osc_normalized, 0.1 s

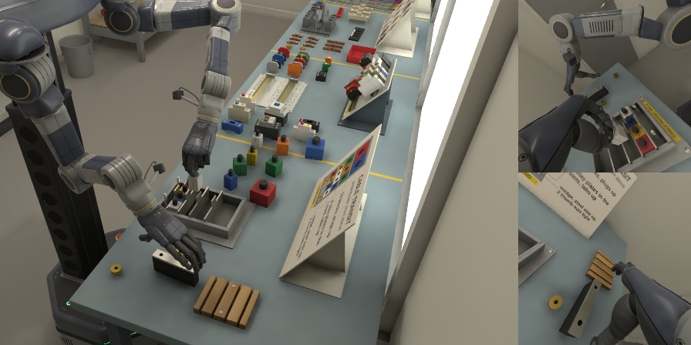R 480 -314 97, -1 -9 -100, 100 -10 0, 96, tips 15 -36 106, 21 130 107, 4 130 108, -12 131 105, -31 124 85. L 423 -59 151, 0 -2 -100, 1 100 -2, 6, tips 15 -35 124, 24 -56 126, 7 -57 125, -10 -43 56, -22 -42 51. Base. Camera 877 -953 960, -22 74 -63, 95 32 5

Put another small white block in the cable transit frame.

[0.000, 0.000, 0.000, 0.000, 0.000, 0.000, -1.00, 0.000, 0.000, 0.000, 0.000, 0.000, 0.000, 0.000, 0.000, 0.000, 0.000, 0.000, 0.000, 0.000, 0.000, 0.000, 0.001, 0.003, -0.032, -0.005, -0.007, 0.000, 1.00, 0.000, 0.000, 0.000, 0.000, 0.000, 0.000, 0.000, 0.000, 0.000, 0.000, 0.000, 0.000, 0.000, 0.000, 0.000, 0.000, 0.000, 0.000]
